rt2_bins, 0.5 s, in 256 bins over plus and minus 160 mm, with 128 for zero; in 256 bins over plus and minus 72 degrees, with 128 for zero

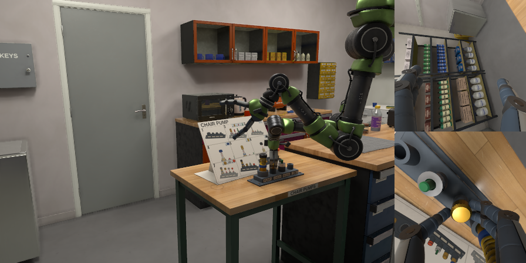R 484 19 78, 0 0 -100, -42 91 0, 30, tips 0 -24 144, 12 23 146, -12 23 146. L 528 413 367, 87 36 -34, -31 -14 -94, 126, tips 0 75 145, 12 -74 147, -12 -74 147. Base. Camera -13 1423 537, 56 -81 -19, -82 -57 -2

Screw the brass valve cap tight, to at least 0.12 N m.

0 128 128 128 128 128 233 177 128 126 129 128 130 128 128 130 128 128 128 128 128 128 128 0 128 128 128 128 128 128 128 128 128 128 128 128
